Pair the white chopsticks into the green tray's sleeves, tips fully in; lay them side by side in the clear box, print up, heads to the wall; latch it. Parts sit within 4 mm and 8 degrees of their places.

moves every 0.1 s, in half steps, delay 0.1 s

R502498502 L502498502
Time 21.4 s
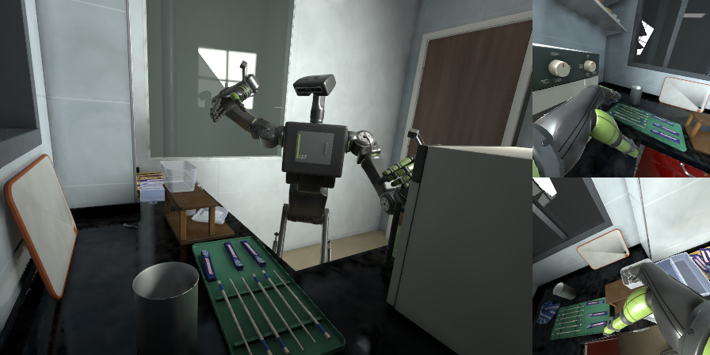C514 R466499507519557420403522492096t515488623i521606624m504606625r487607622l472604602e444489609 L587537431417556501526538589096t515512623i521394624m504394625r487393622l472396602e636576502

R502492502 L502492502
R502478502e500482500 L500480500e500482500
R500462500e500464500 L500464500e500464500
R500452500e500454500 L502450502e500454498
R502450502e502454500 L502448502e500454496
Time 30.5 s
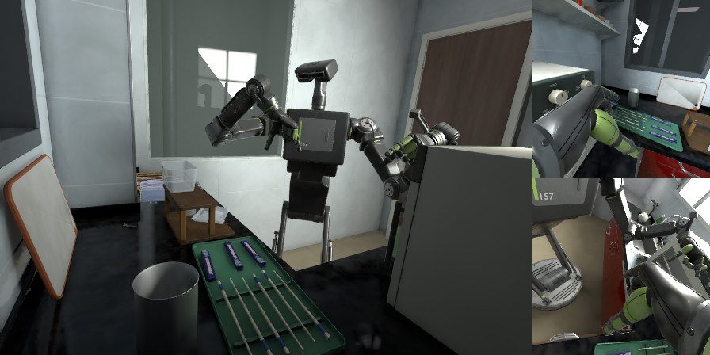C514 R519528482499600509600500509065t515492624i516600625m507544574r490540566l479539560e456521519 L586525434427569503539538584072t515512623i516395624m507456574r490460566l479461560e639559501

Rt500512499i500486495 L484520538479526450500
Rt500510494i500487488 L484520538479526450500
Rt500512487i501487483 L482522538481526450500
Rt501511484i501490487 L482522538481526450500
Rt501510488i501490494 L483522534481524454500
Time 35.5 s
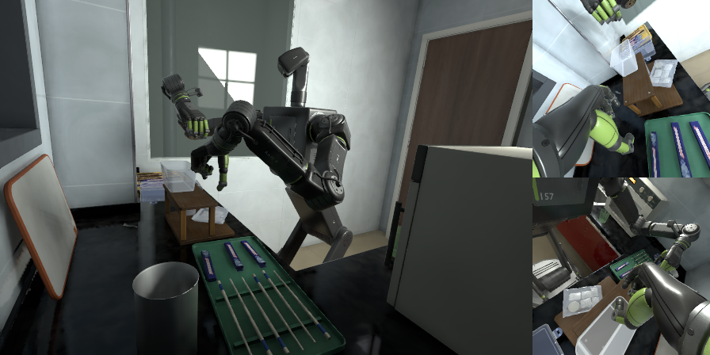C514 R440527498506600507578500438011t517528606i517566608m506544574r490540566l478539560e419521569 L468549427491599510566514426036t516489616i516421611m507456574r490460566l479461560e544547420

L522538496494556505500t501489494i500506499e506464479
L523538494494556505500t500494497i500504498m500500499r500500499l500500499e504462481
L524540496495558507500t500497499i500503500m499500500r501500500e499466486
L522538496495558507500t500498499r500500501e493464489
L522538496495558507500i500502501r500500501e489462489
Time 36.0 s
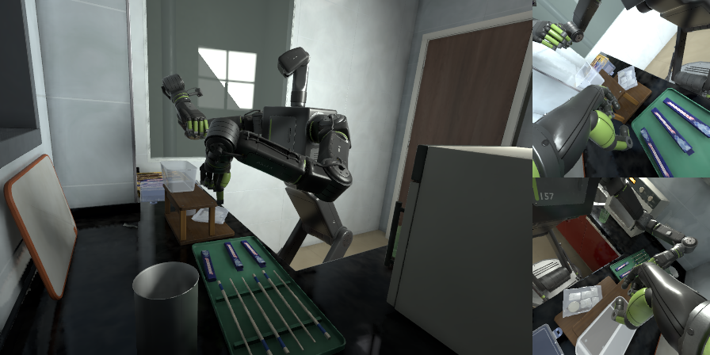C514 R440528498506600507578500438011t517528606i517566608m506544574r490540566l478539560e419521569 L474562425492599509511510401020t517478606i517430607m506456574r490460566l479461559e545536415

L522538496497558508500t500498500e487464491
L524538496497558508500t500495499i501506498m501500499r500500499e485472495
L523538494497558508500t501489497i502512495m501500497r500500497l500499498e479470496
L522538496499558508500t500498500i500502500m501500500r500500499l500499500e480470498
L522538496499556508500t500503501i499495502m500500501r500500501l500500501e480470498
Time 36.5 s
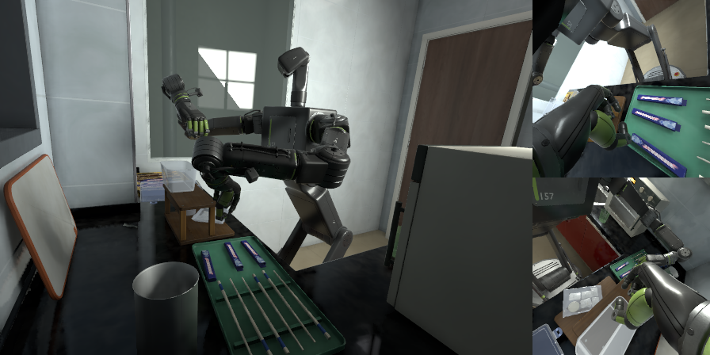C514 R440528498506600507578500438011t517528606i517566608m506544574r490540566l478539560e419521569 L480572423491599511462507408008t517470605i518438605m507456572r490460565l479461558e543529413

L522538496501558508500e476472501
L521538494501558508500t500503501e478490504
L521540494501558508500e481502506
L522544496501556508500e486502505
L518552496501548506500e489506507
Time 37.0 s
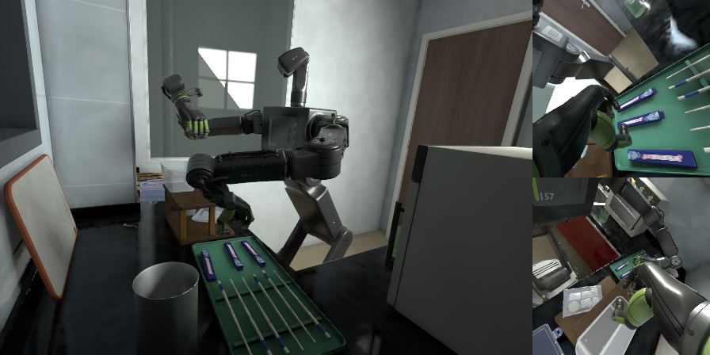C514 R440528498506600507578500438011t517528606i517566608m506544574r490540566l478539560e419522569 L485584422491598517419503441016t517475606i517431608m506456574r490460566l478461560e539525413

L514562499500536504500e489516509
L510560499500520502500
L504550502
L502532502
L502516502
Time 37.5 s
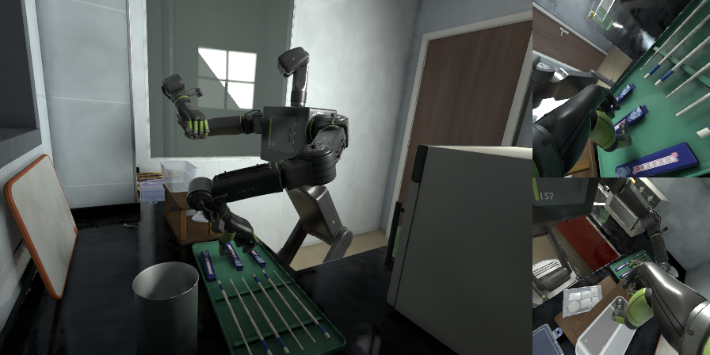C514 R440528498506600507578500438011t517528606i517566608m506544574r490540566l478539560e419521569 L488599421492598519408501461016t517475606i517431608m506456574r490460566l478461560e536530416

hold
hold
hold
L498506500
L496512502500502500500
L496514502
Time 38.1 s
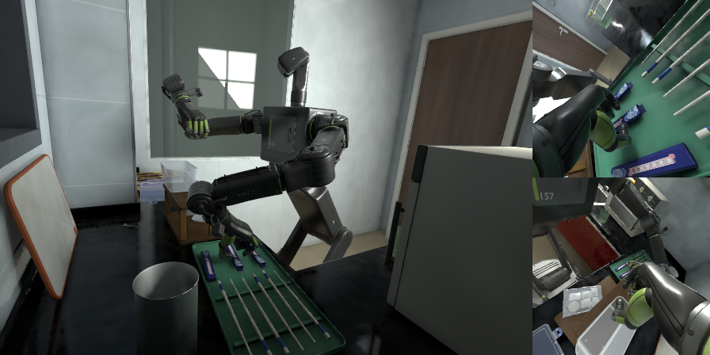C514 R440528498506600507578500438011t517528606i517566608m506544574r490540566l478539560e419521569 L487601421492598519408500461016t517475606i517431608m506456574r490460566l478461560e535531417

L496514502
L498512502
L500510502
L502508502
L502512502
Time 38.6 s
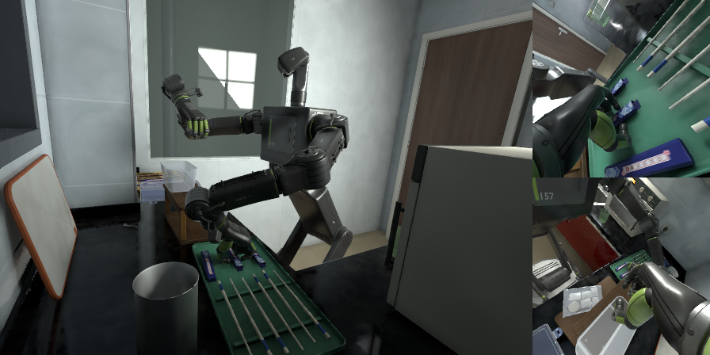C514 R440528498506600507578500438011t517528606i517566608m506544574r490540566l478539560e419521569 L486604421493598519408501462016t517475606i517431607m506456574r490460566l478461560e533532418

hold
hold
L502504500t500496501i500504502
L502498500
L502496500t501496500
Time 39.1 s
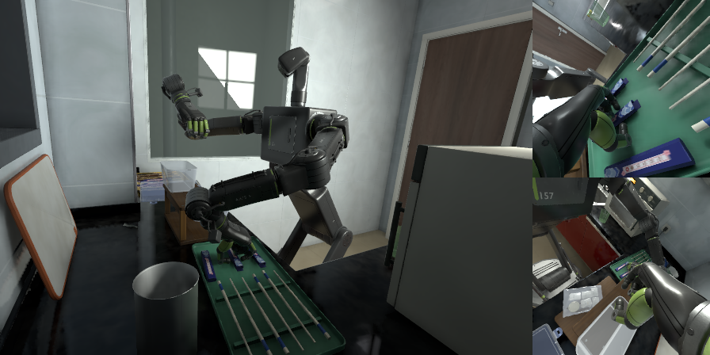C514 R440528498506600507578500438011t517528606i517566608m506544574r490540566l478539560e419521568 L486604421493598519408501462014t517474606i517432607m506456574r490460566l478461560e533532418

Lt501497500i501505501
Li501505500
Lt500502500i500501500
Lt500500499i500502499r500500499l500500499
Lt500498498i500503498m500500497r500500497l501500498
Ll501500497
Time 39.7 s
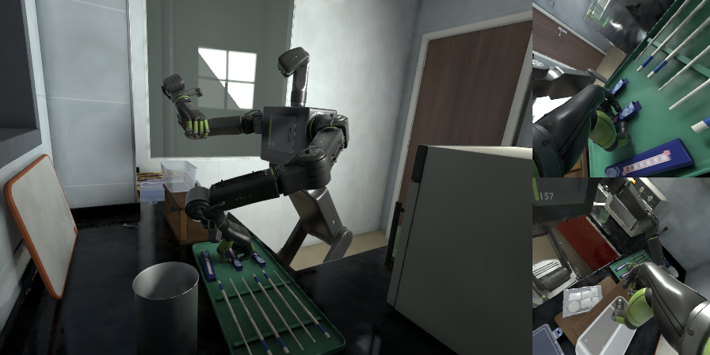C514 R440528498506600507578500438011t517528606i517566608m506544574r490540566l478539560e419521569 L486604421493598519408501462010t517472606i518436608m506456574r490460566l478461559e534532417

Lt500496499i500504499m500500497r500500497
Lm500500497r500500497l500500498
Lm500500497l500499498
Lm500500497r500499498
L502498502
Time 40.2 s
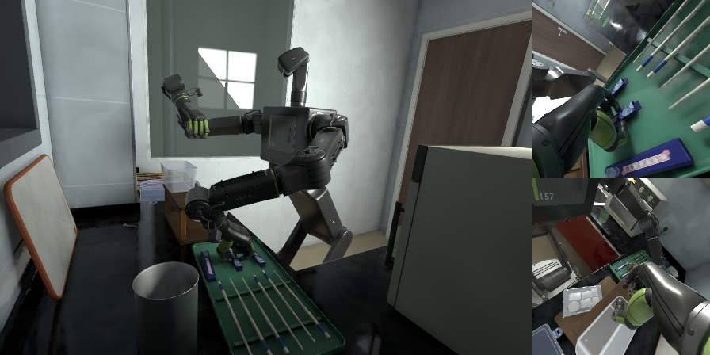C514 R440528498506600507578500438011t517528606i517566608m506544574r490540566l478539560e419521569 L486604421492598519408500462009t517470606i518436608m506456569r490460561l479460555e534532417

L500486504494500499500
L500472504490500497500
L500450502492500497500t501496498i501505498r499499499l500500499
L500432502494500499500i501505498m500499498r500499498l500499498e505466489
L500424502496500498500t500498499i500503499e501452488
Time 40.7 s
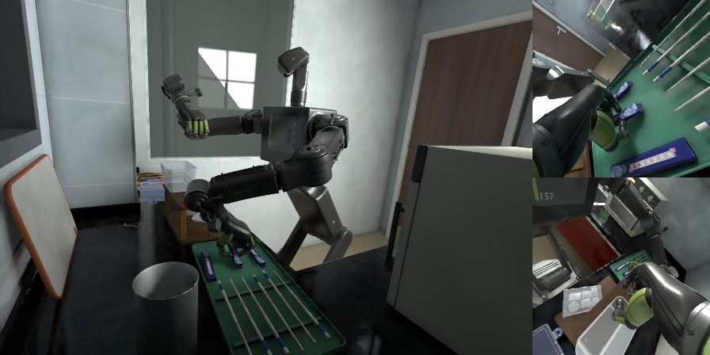C514 R440528498506600507578500438011t517528606i517566608m506544574r490540566l478539560e419521569 L486598421494599514408500462008t518470606i518437608m506456567r490459561l479460555e534529416

L500424502496500498500m500500499e499446490
L500424502496500498500e495448492
L500428504498494496500m500500501l500500501e496448496
L501444510500472496500m500500501e502468496
L500458516500450496500i501504498e517484494
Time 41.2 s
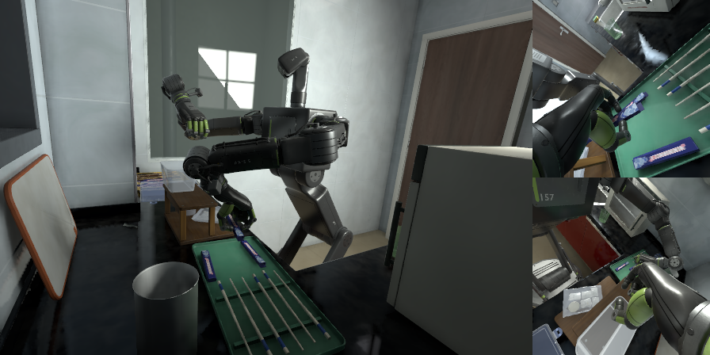C514 R440527498506600507578500438011t517528606i517566608m506544574r490540566l478539560e419522568 L486576422496599510410500457008t518470606i518437608m506456566r490458559l478459553e536514413

L500470518502440496500e521494492
L498468518502438496500e529492491
L500470520502438496500t500497499e533494489
L498466520502438498500t500498499m500500499l501500499
L500470520504438498500
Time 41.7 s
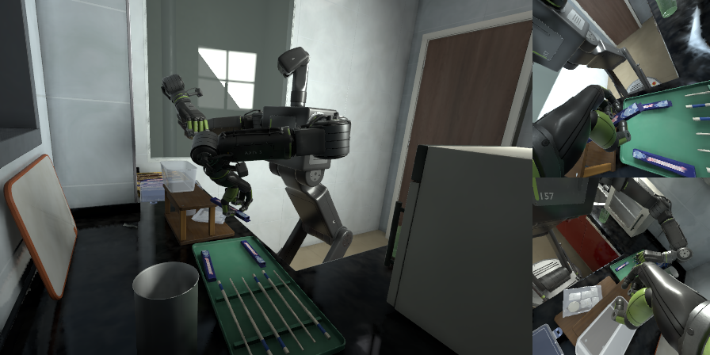C514 R440528498506600507578500438011t517528606i517566608m506544574r490540566l478539560e419522568 L485568426495600508447504415008t518470606i518437608m506456567r490458559l478459554e545511410

L498466518504436498500t500497498i501505498
L498468518504438496500t500496498i501506498m500500498r499499498l500500499
L498468520504438498500t500497498i501505498
L498472522502438498500t500497499i500504498
L499476524502438496500i501505498
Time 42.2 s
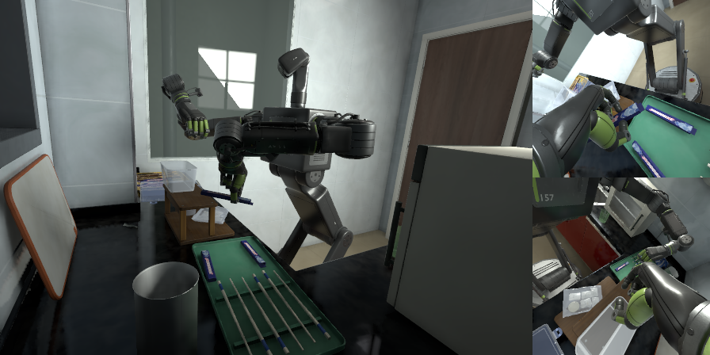C514 R440528498506600507578500438011t517528606i517566608m506544574r490540566l478539560e419522568 L484560432494600507504507400008t518470606i518437608m507456564r490458557l479459552e560510408

L499480528504438496500
L497484532503438494500i501505498e546486501
L496486537501438494500t500496498l500500499
L496490539501438492500t500495497i500506497m500499499l500499499
L496494541501438492500t500494497r500499499
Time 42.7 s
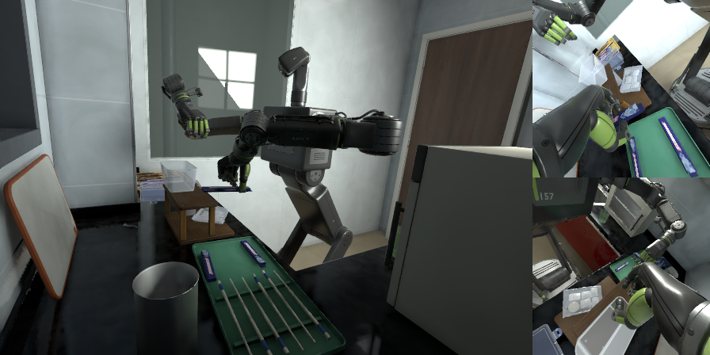C514 R440528498506600507578500438011t517528606i517566608m506544574r490540566l478539560e419521569 L483556440496600505559507420008t518470607i518438608m507456564r490458557l478459552e572507409

L494494541501438492500i501507497
L496494541503438492500
L496494541505438491500e498474502
L494494541505438493500e486474501
L494494541505438493500
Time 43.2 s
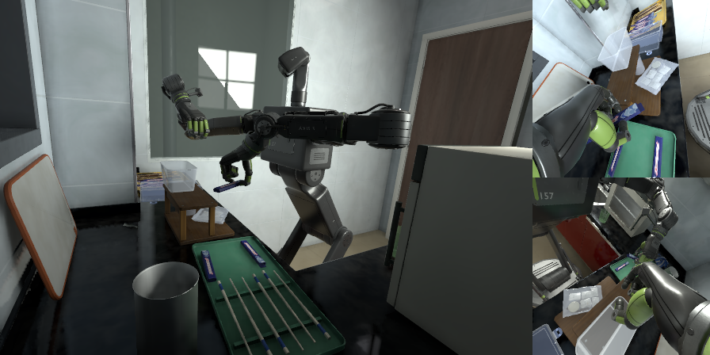C514 R440528498506600507578500438011t517528606i517566608m506544574r490540566l478539560e419522568 L482555450501600507594502466008t518470607i518438608m506455563r490457556l478458551e573501409

L496494541507436493500
L496494541509436493500
L496494539508438495500
L496494537506440495500
L499496524504462498500
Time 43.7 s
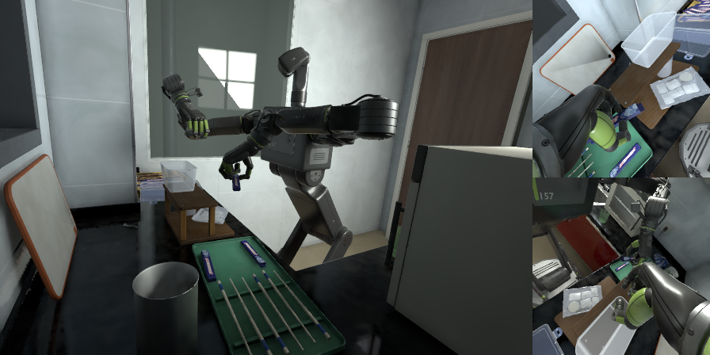C514 R440528498506600507578500438011t517528606i517566608m506544574r490540566l478539560e419521568 L481554461500599514597496524008t518470607i518438608m506455563r490457556l478458551e560498409

hold
L502498502t500495497i501506497m500500499
Lt500497498i501504498
Lt500498499i501503499m500501501r500501501l501501501 B500500501
Lm500501503r500501502 B499499508
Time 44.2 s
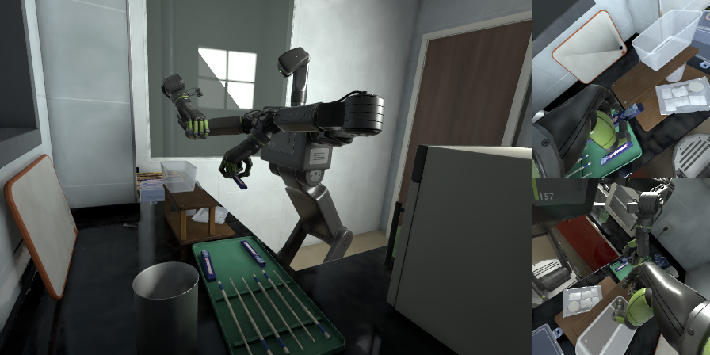C514 R440528498506600507578500438011t517528606i517566608m506544574r490540566l478539560e419521568 L480554463499599515594495534009t518470607i518437608m507455563r490457556l478458551e558497409

Ll501501502 B498498521
Lm500500503 B497498536
B497497549
B496496560
B495495567
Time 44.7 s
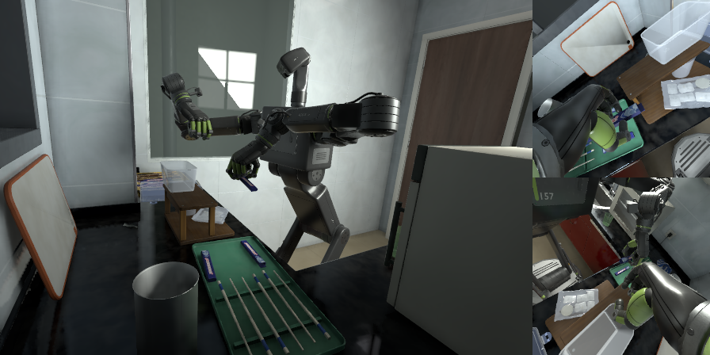C514 R444528490505600508584500446011t517528606i517566608m506544574r490540566l478539560e417521558 L488554459498599515590495543008t518470607i518437608m506456566r490458558l479459553e572497414

B495495571
B495495570
B495495567
B495496561
B496497550
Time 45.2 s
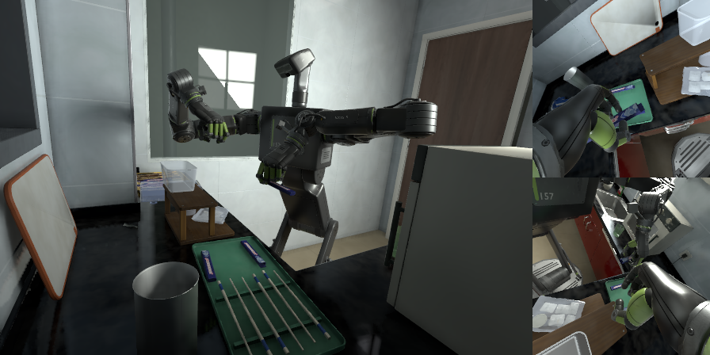C514 R460528471503600509595500470011t517528606i517566608m506544574r490540566l478539560e416521529 L511554452494599514576495565008t518470607i518437608m506456567r490458558l479459553e603497430

B497498537
B499498523
B500499510
B502502511
B505505523
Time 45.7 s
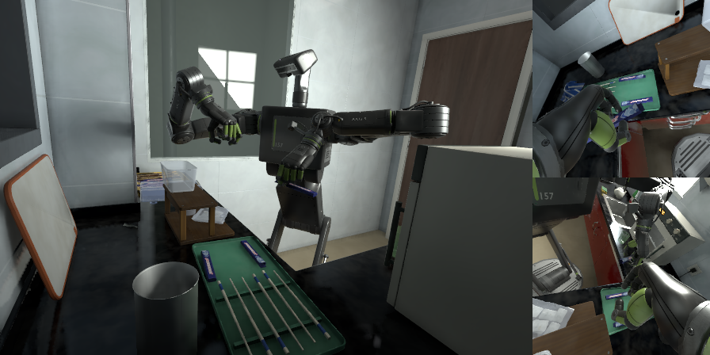C514 R470528463502600509598500482011t517528606i517566608m506544574r490540566l478539560e419521514 L522554451492599513567495574008t518470607i518437608m506456567r490458558l479459553e617497441

B509507539
B511509553
B513512562
B515513568
B515513569
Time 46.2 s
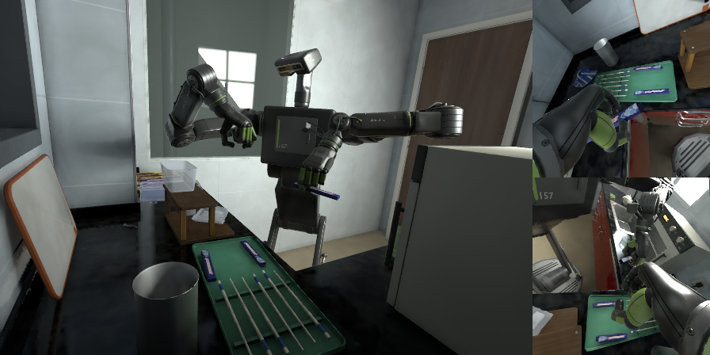C514 R485528447501600509600500498011t517528606i517566608m506544574r490540566l478539560e427522491 L539554444490599512554495584008t518470607i518437608m506456567r490458558l479459553e634497448

B514512567
B512511559
L499496506500500500500 B510509549
B508507536
L496498502 B504503520
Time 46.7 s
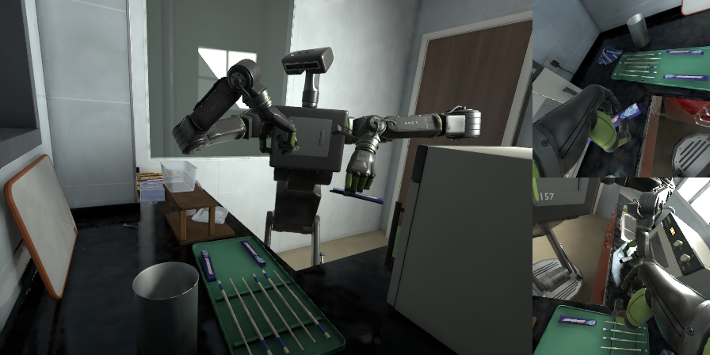C514 R513528428498600509598500522011t517528606i517566608m506544574r490540566l478539560e446521457 L566554438487599509533495594008t518470607i518437608m506456567r490458558l479459553e657497464

B504502511
B510504517
B520508534
B527511547
B528512549
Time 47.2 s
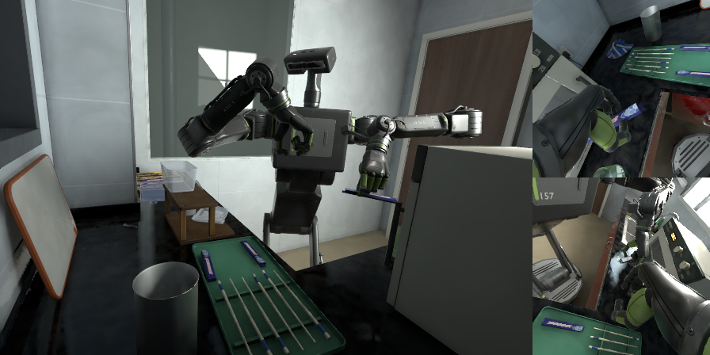C514 R523527422498600508595500530011t517528606i517566608m506544574r490540566l478539560e455521443 L575553436487599508525496597008t518470607i518437608m506456567r490458558l479459553e665497469

B523510540
B514506524
hold
hold
hold
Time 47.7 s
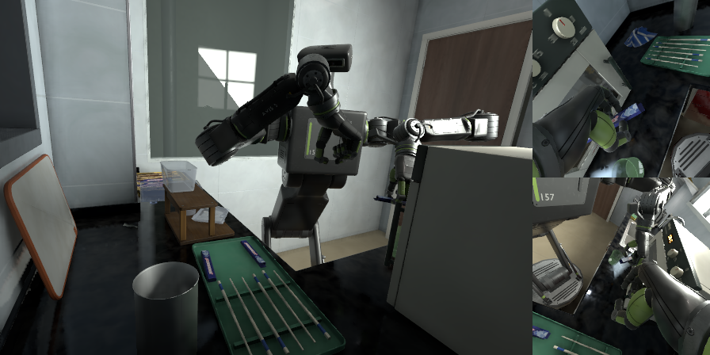C514 R542527409496600508591500541011t517528606i517566608m506544574r490540566l478539560e469521424 L592554429486599507513495599008t518470607i518437608m506456567r490458558l479459553e675497474

hold
hold
hold
hold
hold
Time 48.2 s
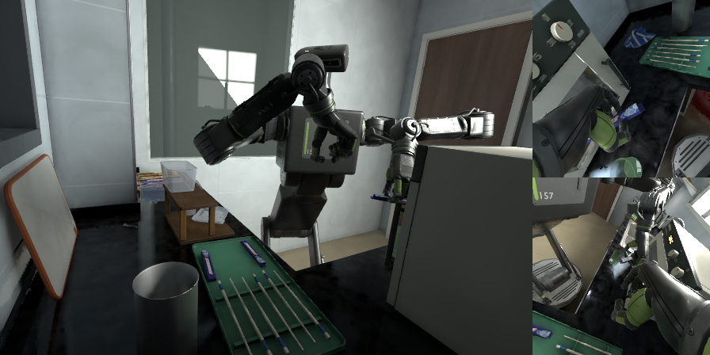C514 R542528409496600509591500541011t517528606i517566608m506544574r490540566l478539560e470521424 L592554429486599507513495599008t518470607i518437608m506456567r490458558l479459553e675497474

hold
hold
R494536481t500502499i500498499l500500499
R488572461t501507498i501493497m500500498r500500498l501501498
R485584455t500503499i500497499m500499500r500500499l501500499
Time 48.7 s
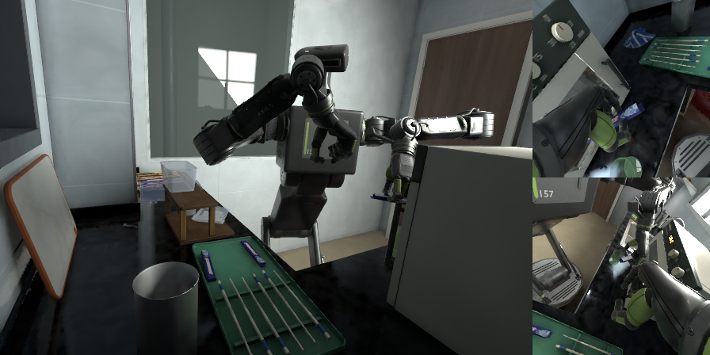C514 R541531408496600508591500541011t517529606i517566608m506544574r490540566l478539560e470523424 L592554429486599507513495599008t518470607i518437608m506456567r490458558l479459553e675497474

R485582455t501507497i501493497m500500498r500500498l501500498
R485582457498500498500t500499501i500500501m500500501r500500501l500500501
R485584457t501504499i501495499m500501499r500500499l500500499
R485582455t499496503i499503503m500500502r500500502l500500502
R485582455i499503502l500500501
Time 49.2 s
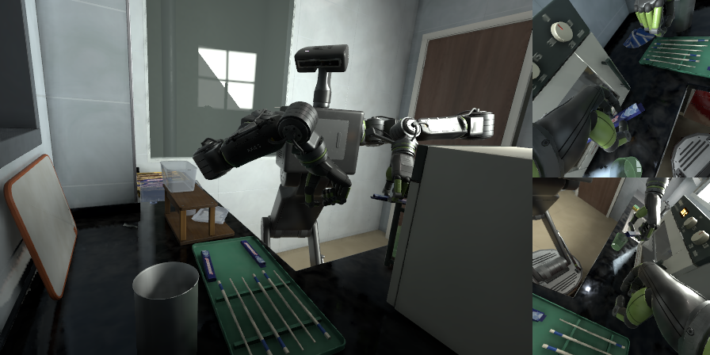C514 R537557393497600508591500541001t518535604i519559606m506543572r490540565l479539558e470535427 L591554429486599507513495599008t518470607i518437608m506456567r490458558l479459553e675497474

R485582455t499496502
R485582455e520514498
R487580455
R485580455
R488580463498500498500
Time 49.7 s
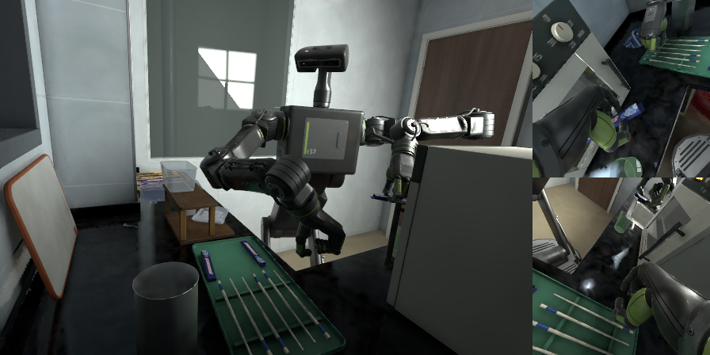C514 R533580380497600508591500541007t517531607i518563608m506543574r490540566l479539560e477539426 L592554429486599507513495599008t518470607i518437608m506456567r490458558l479459553e675497474

R491576471
R494566485
R498550496
R500530500
R500514502
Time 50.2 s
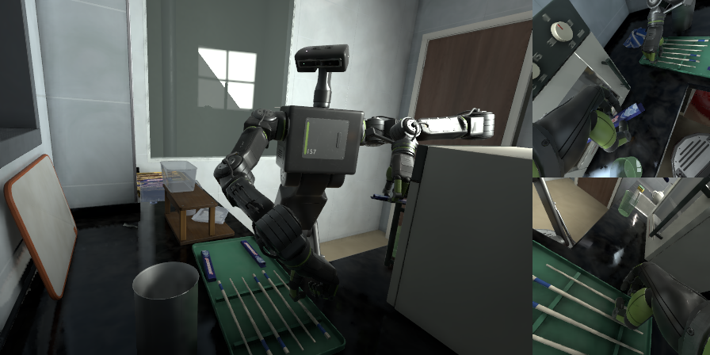C514 R531599375497600508591499541007t517531607i518563608m506543574r490540566l479539560e484543426 L592554429486599507513495599008t518470607i518437608m506456567r490458558l479459553e675497474

R500504502
hold
hold
hold
hold
R496502496
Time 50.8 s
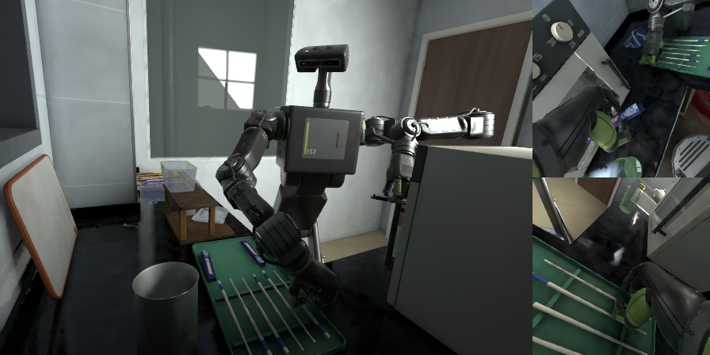C514 R531600375497600508591499541007t517531607i518563608m506543574r490540566l479539560e484543426 L592554429486599507513495599008t518470607i518437608m506456567r490458558l479459553e675497474

R493506493
R498508496
R500510500
R500510502
R498508502
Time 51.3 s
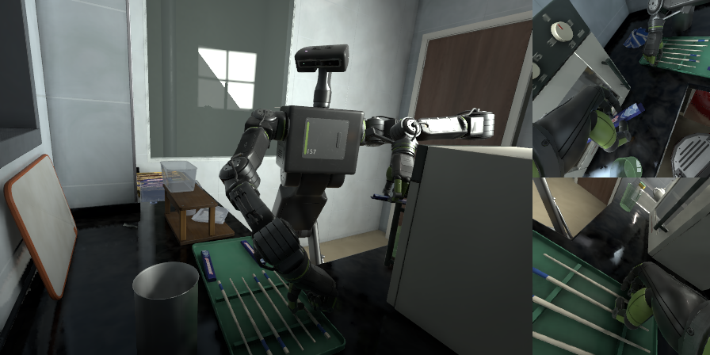C514 R531603373497600508591499541007t517531607i518563608m506543574r490540566l479539560e487543425 L592554429486599507513495599008t518470607i518437608m506456567r490458558l479459553e675497474

hold
hold
Rt500505500i500495500
R498498502
Ri500495500
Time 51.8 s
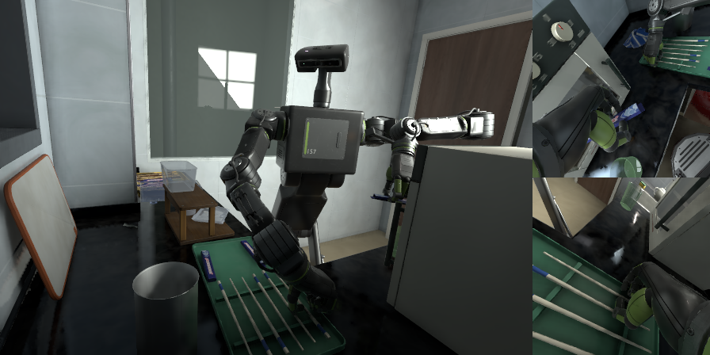C514 R530603373497600508591500541004t517533606i518561608m506543574r490540566l479539560e487543425 L592554429486599507513495599008t518470607i518437608m506456567r490458558l479459553e675497474

Ri501495500
Ri501495500
Rt500501500i501495500
Rt500499499i500498499
Rt500502498i500497497m500500499r500500498l500500499
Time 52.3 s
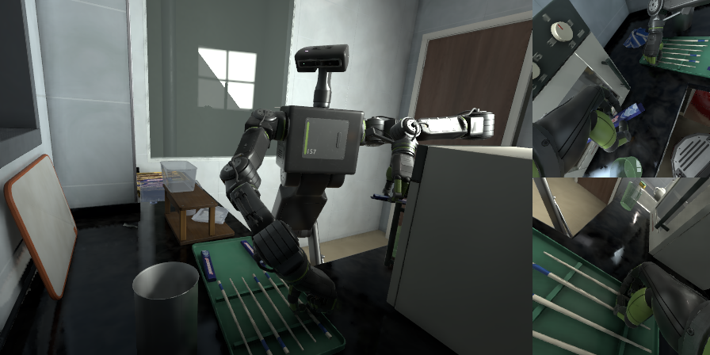C514 R530603373497600508591500541000t517536606i519554608m506543574r490540566l479539560e487543425 L592554429486599507513495599008t518470607i518437608m506456567r490458558l479459553e675497474

Rt501503498m500500497r500500497l500500497
Ri501497499l501500497
Rt501504499i501496499m500500497r500500497
Rt501505498m500500497r500500497l501501498
Rt501506498i501495498m500500497l500500498
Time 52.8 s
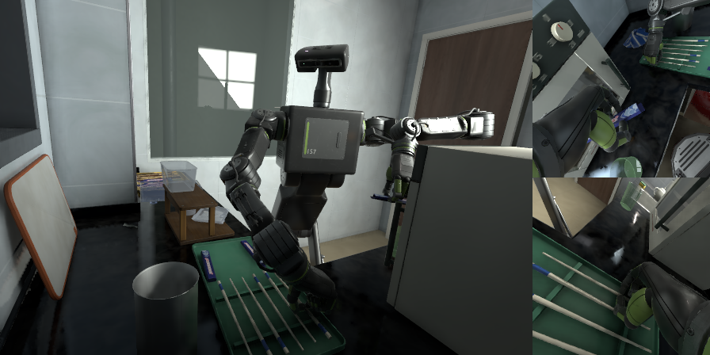C514 R530603373497600508591499541000t518536606i520553608m506543571r490540563l479539557e487543425 L592554429486599507513495599008t518470607i518437608m506456567r490458558l479459553e675497474

R500496502t501507497i501494497m500500497r500500497l500500498
R500484502504500504500m500500497l500500498
R500468502511500505500m500500497r500501497l501501498
R500444500513500505500
R500426500511502505500m500500497r500501498l500501498
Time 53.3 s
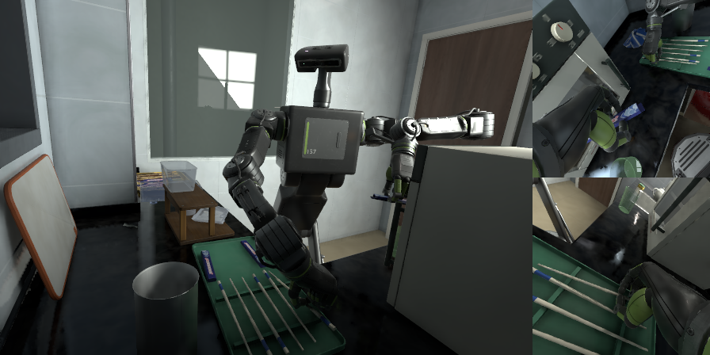C514 R530599373495599513591500541000t518537606i520553608m506543566r490541559l479540553e489541424 L592554429486599507513495599008t518470607i518437608m506456567r490458558l479459553e675497474

R498414502506520503500
R494414505502540502500e423490514
R485430506496552502500m500501499r499501499l500501499
R480448504494556503500
R478464502492558505500
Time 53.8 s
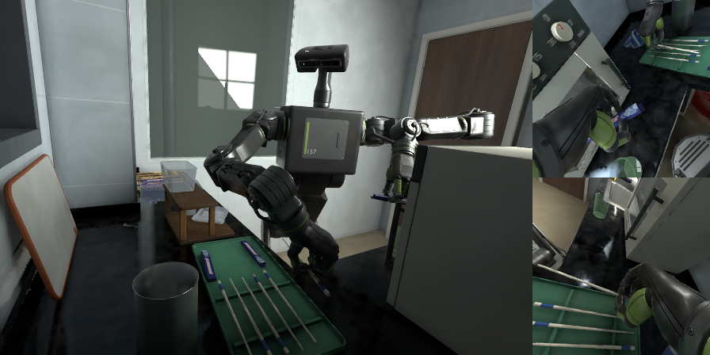C514 R528577373497599515600502506000t518537606i520553608m506544563r490542557l478542551e472537427 L591554429486599507513495599008t518470607i518437608m506456567r490458558l479459553e675497474

R476472501491558507500m500501500r500501499
R476476502491556507500
R476476502493556507500
R476476501495558509500
R476478501495558509500
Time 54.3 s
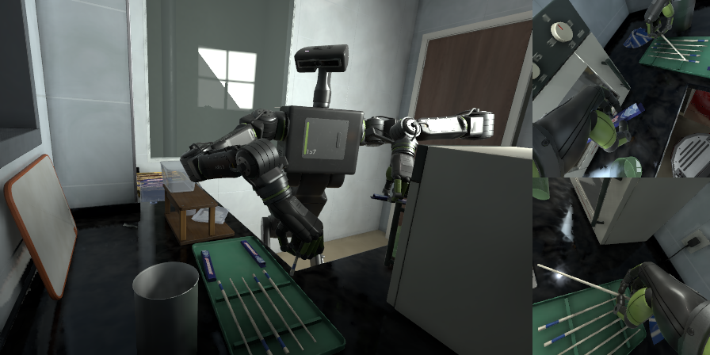C514 R521571372496600509588508453000t518537606i520553608m506545563r490543556l478542551e456536435 L591554429486599507513495599008t518470607i518437608m506456567r490458558l479459553e675497474

R478478500495558511500
R478476500495556513500
R476476499497556512500
R476478499499558512500
R476476499501558512500
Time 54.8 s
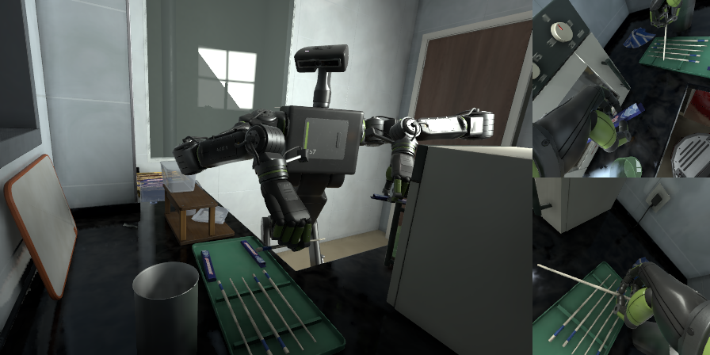C514 R514565372490599509550513414000t518537606i520553608m506545563r490543556l478542551e452533437 L591554429486599507513495599008t518470607i518437608m506456567r490458558l479459553e675497474

R478474498501558512500
R478478498501556512500
R478478498501552512500
R486486499503532508500
hold
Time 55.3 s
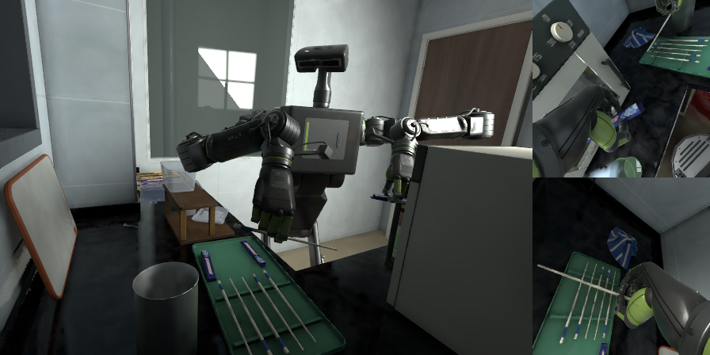C514 R508560371487598516504517402000t518537606i520553608m506545563r490543556l478542551e456530433 L592554429486599507513495599008t518470607i518437608m506456567r490458558l479459553e675497474

R500498502
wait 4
R502498502
hold
hold
hold
Le504514500
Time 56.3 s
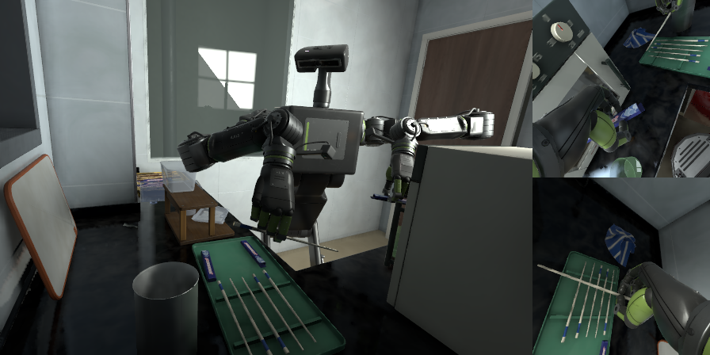C514 R509560371486598517504517402000t518537606i520553608m506545563r490543556l478542551e456530433 L591554429486599507513495599008t518470607i518437608m506456567r490458558l479459553e675497474

Le502534496
R500496502e498492498 Le503552494
Le504558496
Re500498500 L500500502e499558494
Le495556494
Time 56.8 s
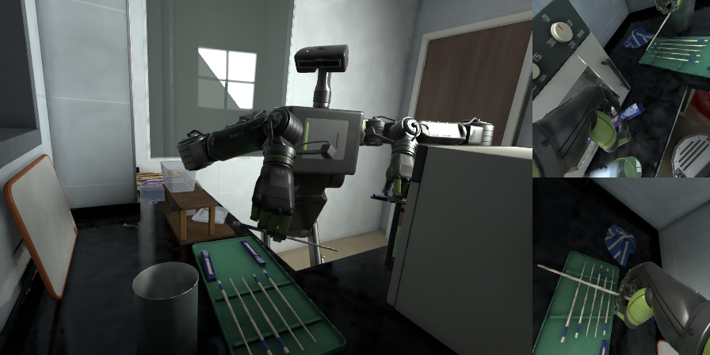C514 R509559371486598517504517402000t518537606i520553608m506545563r490543556l478542551e456529433 L592554429486599507513495599008t518470607i518437608m506456567r490458558l479459553e676510473

Le493558495
Le494560497
Le487562495
Le485560495
L500500504e477562494
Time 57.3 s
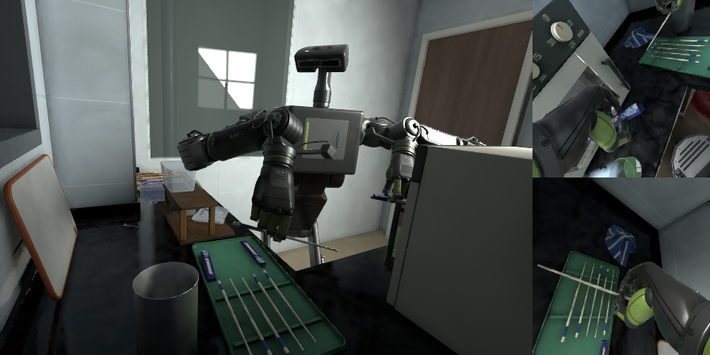C514 R509559371486598517504517402000t518537606i520553608m506545563r490543556l478542551e456529433 L591554429486599506513495599008t518470607i518437608m506456567r490458558l479459553e673526471

Le473564495
Lt501498499i500504498r500500501e471564495
Le471554495
hold
hold
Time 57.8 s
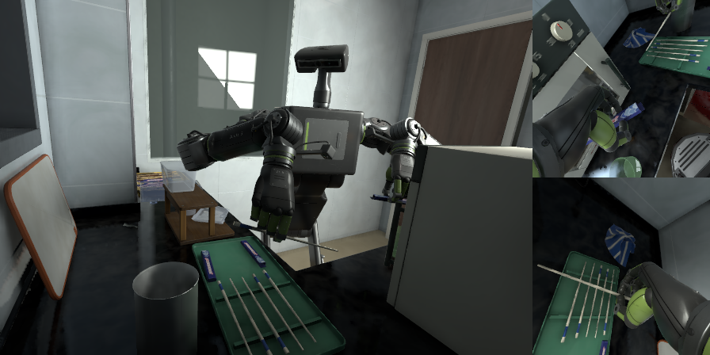C514 R509559371486598517504517402000t518537606i520553608m506545563r490543556l478542551e456529433 L592554429486599506513495599008t519470607i518438608m506456567r490458559l479459554e667540471

hold
hold
Re496484498
Re490466499
R500498502e488460499
